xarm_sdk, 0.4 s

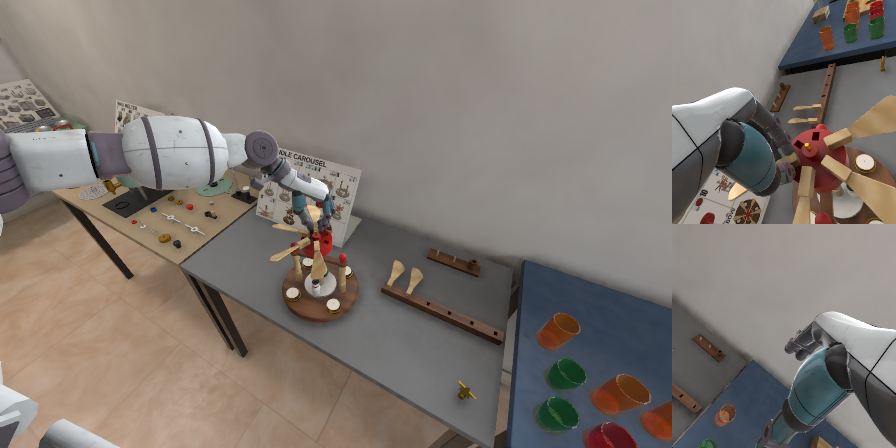R 560 -410 1331, 0 0 -100, 100 0 0, 119, tips 21 -14 152, 30 130 154, 6 130 155. L 641 261 1033, -6 -8 -99, -43 90 -5, 8, tips 21 -44 152, 33 -72 154, 9 -72 154. Base. Head 18 42. Camera 107 26 1555, 71 23 -67, 31 -95 0
right.set_servo_cartesian([559.9, -409.5, 1330.5, -179.9, -0.1, 90.1])
right.set_gripper_position(850)
right.move_thumb(21.3, -13.5, 151.9)
right.move_index(29.9, 129.6, 153.6)
right.move_middle(5.7, 130.3, 154.5)
left.set_servo_cartesian([641.0, 261.5, 1033.1, -177.2, -5.2, -154.6])
left.set_gripper_position(55)
left.move_thumb(21.0, -44.2, 152.2)
left.move_index(33.0, -72.2, 153.9)
left.move_middle(8.7, -72.3, 153.7)
base.move(0.0, 0.0, 0.0)
head.move(18.0, 42.0)

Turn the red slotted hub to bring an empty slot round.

right.set_servo_cartesian([560.2, -409.5, 1331.6, -180.0, 0.0, 90.1])
right.move_thumb(21.3, -13.4, 152.0)
left.set_servo_cartesian([633.6, 271.9, 1033.8, -177.3, -5.0, -136.3])
left.set_gripper_position(0)
left.move_thumb(24.2, -73.3, 140.2)
left.move_index(31.1, -58.3, 148.8)
left.move_middle(7.6, -57.6, 146.1)
